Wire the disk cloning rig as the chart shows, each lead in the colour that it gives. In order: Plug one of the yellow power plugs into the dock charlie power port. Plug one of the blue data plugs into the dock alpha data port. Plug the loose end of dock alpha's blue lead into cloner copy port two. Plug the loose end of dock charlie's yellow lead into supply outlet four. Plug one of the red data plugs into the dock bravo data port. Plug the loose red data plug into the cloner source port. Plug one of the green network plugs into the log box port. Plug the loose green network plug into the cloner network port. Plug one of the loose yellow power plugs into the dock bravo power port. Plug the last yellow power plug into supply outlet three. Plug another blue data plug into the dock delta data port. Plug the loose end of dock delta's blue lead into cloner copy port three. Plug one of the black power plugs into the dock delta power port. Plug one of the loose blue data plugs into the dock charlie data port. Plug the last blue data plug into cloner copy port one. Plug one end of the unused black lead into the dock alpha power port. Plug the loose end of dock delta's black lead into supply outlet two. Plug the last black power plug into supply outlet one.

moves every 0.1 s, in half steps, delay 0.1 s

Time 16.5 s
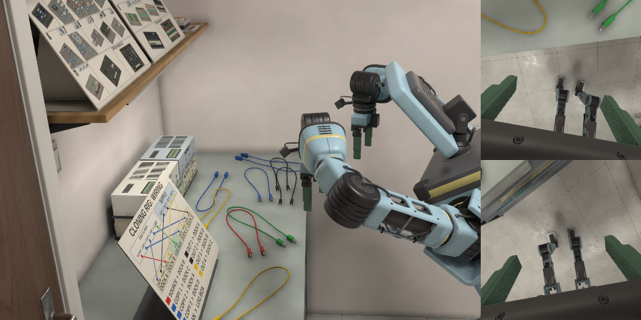C522 R587662661501600500546499589110e637630714 L541674601500600499545500589110e552637527

hold
R500494500e492508502 L500494500e493508503
R501482498e481516504 L500482500e485518507
R501470498e474512502 L500468500e480516511
R501456498e475500497 L500456500502500501500e484506513
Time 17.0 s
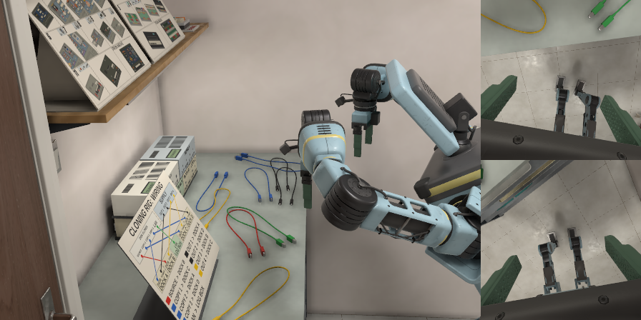C522 R587658661500600500546499589110e634632714 L542670601500600500545500589110e549640529

R501444498502500501500e478490493 L501444498e489496517
R501446498e485480490 L501446498e491490516
R501454498e497470493 L500454500e495482514
R500460500e503464495 L502460501499500502500e498478511
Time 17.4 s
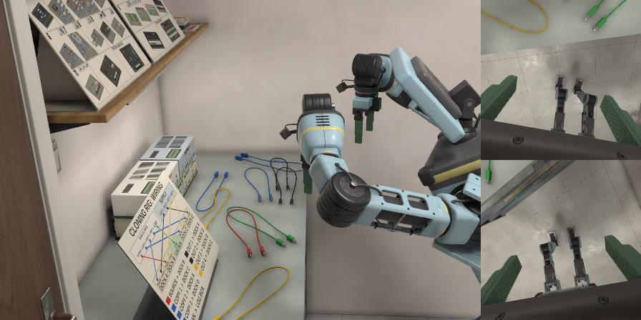C522 R587647661500600501546499589110e631627712 L542659601500600500545500589110e548638532

R500462500e505462496 L502462501e500474507
R500458500e507458497 L500458500e504466505
R500456500e508456496 L500456500e506458502
R500458500e508458496 L500458500e507458500
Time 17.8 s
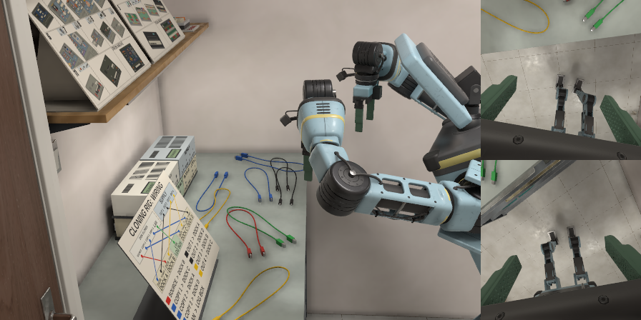C522 R587638661500600501546499589110e632618711 L542650601499600500545500589110e548630533

R499464502e508460496 L499464502e507460500
R497476501e508466498 L497476501499500497500e509464497
R496492502498500499500e503484499 L497494501
Re502496501 L497504501
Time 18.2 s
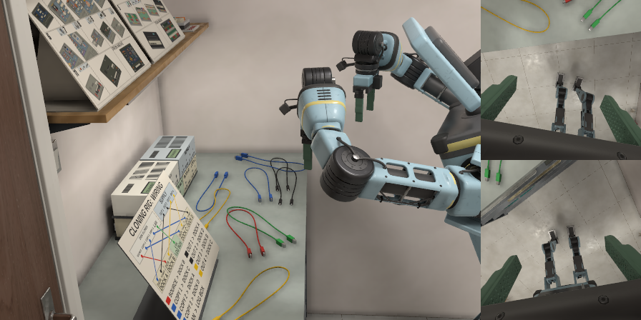C522 R587632661500600501546499589110e633611710 L542644601500600500545500589110e550623533

R499506502
hold
R501496498
hold
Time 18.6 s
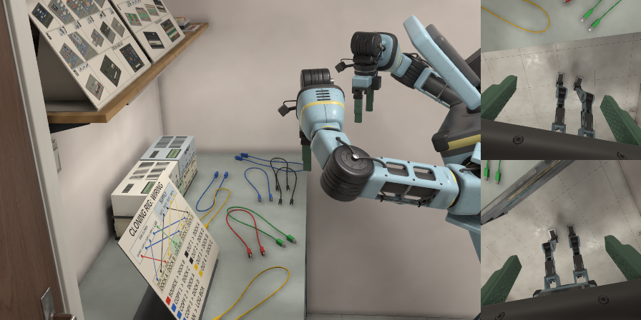C522 R587633661501600500546500589110e633612711 L541645601500600500545500589110e550624533

hold
L502500504501500498500
L507500507505498496500
L514502512507496493500
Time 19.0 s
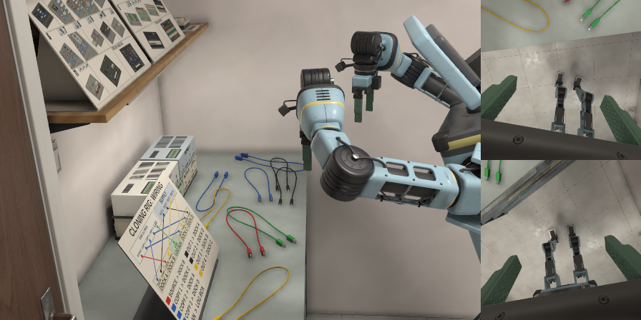C522 R586633661501600500546500589110e633612711 L542645602502600501545498589110e550624533

L518504517512494489500
L521504522515494486500e500504493
L525502524517492482500
L531498529519488479500
